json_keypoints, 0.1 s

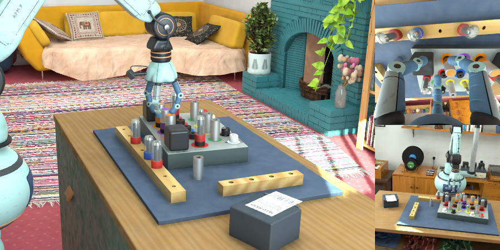R 487 25 166, 2 2 -100, 58 82 2, 47, tips 0 -31 147, 27 16 146, -27 16 147. Base. Camera -72 -1504 646, 37 88 -31, 92 -38 1
{"arm": {"points": [485.2, 23.2, 285.7, 468.2, -2.4, 165.0, 506.8, 52.4, 166.5], "thumb": [0.0, -31.4, 146.6], "index": [27.4, 15.7, 146.5], "middle": [-27.0, 16.1, 147.0]}, "base": [0.0, 0.0, 0.000]}

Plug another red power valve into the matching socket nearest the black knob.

{"arm": {"points": [465.3, -19.2, 282.5, 447.0, -46.8, 162.4, 485.6, 8.0, 162.7], "thumb": [0.0, -31.2, 145.9], "index": [27.9, 16.3, 146.4], "middle": [-26.9, 16.1, 147.0]}}
